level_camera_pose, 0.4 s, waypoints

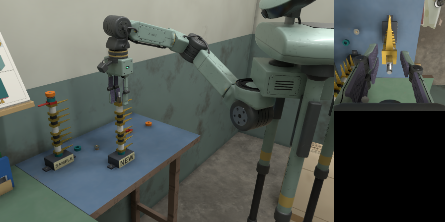R -156 351 939, 0 100 0, 81 0 -59, 38. Base. Camera 608, 1 39 92, 100 -3 0
R461588485500600500581500441038 B500500500

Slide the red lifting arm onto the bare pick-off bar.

R467581501500600500570500429039
